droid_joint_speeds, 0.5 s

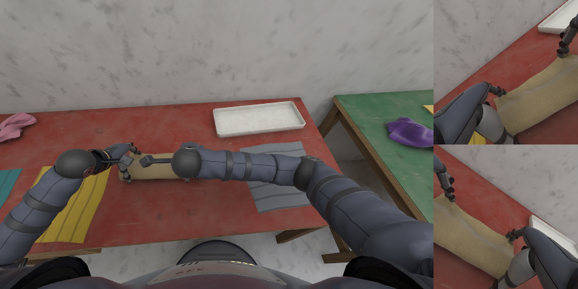R joints 50 5 -82 106 14 -98 85, 428 102 862, 0 7 -100, 100 4 0, 96, tips 15 -12 123, 23 106 124, 6 106 125, -10 40 66, -21 39 60. L joints -9 48 -4 130 31 -73 35, 424 297 861, 0 -7 -100, -100 -3 1, 96, tips 15 12 123, 23 -102 126, 6 -106 125, -10 -40 66, -21 -39 60. Torso joints 705. Base. Head 0 54. Camera 123 0 1407, 58 0 -81, 0 -100 0

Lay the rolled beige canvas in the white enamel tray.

[-0.07, 0.02, -0.06, -0.10, -0.08, 0.14, 0.01, 0.00, 0.000, 0.000, 0.000, 0.000, 0.000, 0.000, 0.000, 0.000, 0.000, 0.000, 0.000, 0.000, 0.000, 0.000, 0.000, -0.05, -0.07, -0.07, -0.12, -0.10, 0.15, -0.04, 0.00, 0.000, 0.000, 0.000, 0.000, 0.000, 0.000, 0.000, 0.000, 0.000, 0.000, 0.000, 0.000, 0.000, 0.000, 0.000, 0.000, 0.000, 0.000, 0.000, 0.00, 0.00]
